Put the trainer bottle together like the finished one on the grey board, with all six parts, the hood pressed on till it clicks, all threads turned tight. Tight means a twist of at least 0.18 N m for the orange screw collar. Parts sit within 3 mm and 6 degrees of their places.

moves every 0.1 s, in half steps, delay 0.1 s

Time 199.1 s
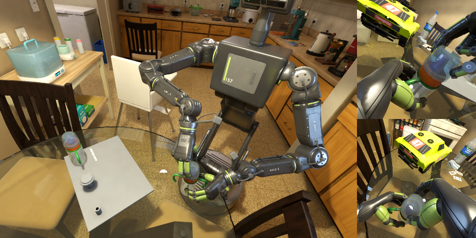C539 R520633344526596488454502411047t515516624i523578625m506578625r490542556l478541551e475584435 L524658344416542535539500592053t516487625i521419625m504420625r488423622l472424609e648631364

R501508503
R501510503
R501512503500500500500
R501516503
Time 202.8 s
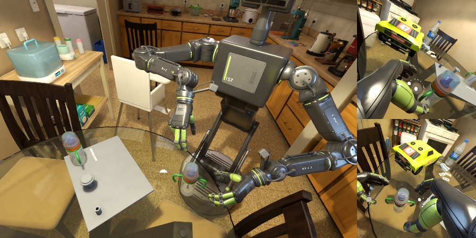C539 R516613363526595485454499411078t515500624i524593626m506593626r490540566l478540558e466575452 L545643335416542535539500592082t515502624i521405625m504405626r488404622l473407608e668613357

R500492520 L512484497
L504494500
R499498502
hold
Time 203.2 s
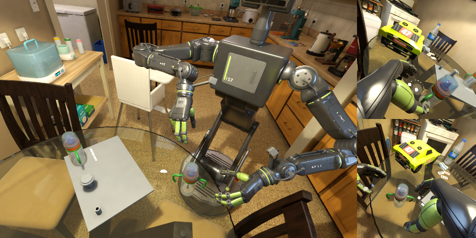C539 R516611368527595486454499411078t515500624i524593626m506593626r490540566l479540559e465574456 L548639334416542535539500592082t515502624i521405625m504405626r488404622l473407608e671609356

R501498503499500502500
hold
R501498503
hold
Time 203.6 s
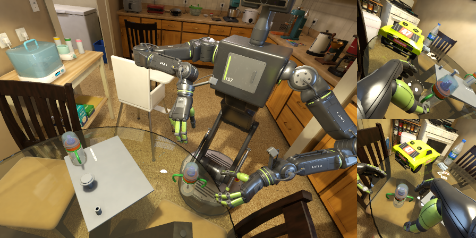C539 R516611368526595485454499411078t515500624i524593626m506593626r490540566l479540559e465573455 L548639334416542535539500592082t515502624i521405625m504405626r488404622l473407608e671608356

hold
hold
hold
hold
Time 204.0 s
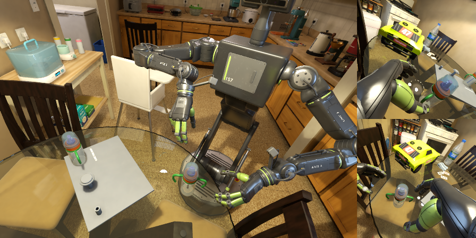C539 R516611368526595486454499411078t515500624i524593626m506593626r490540566l479540559e465573455 L548639334416542535539500592082t515502624i521405625m504405626r488404622l473407608e671608356

hold
hold
hold
hold
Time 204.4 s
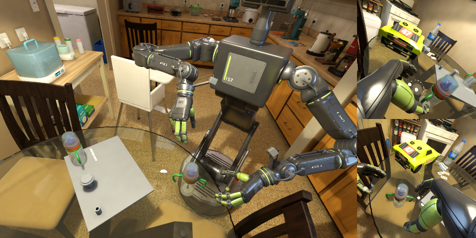C539 R516611368526595486454499411078t515500624i524593626m506593626r490540566l479540559e465573455 L548639334416542535539500592082t515502624i521405625m504405626r488404622l473407608e671608356

done
